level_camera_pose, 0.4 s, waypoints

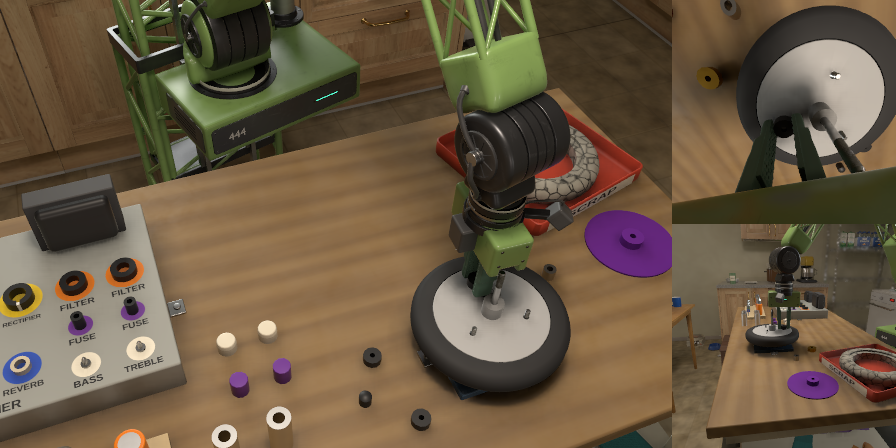R 184 704 554, 0 100 0, 29 0 -96, 21. Base. Camera 769, 0 73 68, 100 0 0
R546676389500600500529500404021 B500500500

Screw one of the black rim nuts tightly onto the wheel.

R546676389500600500530500404036
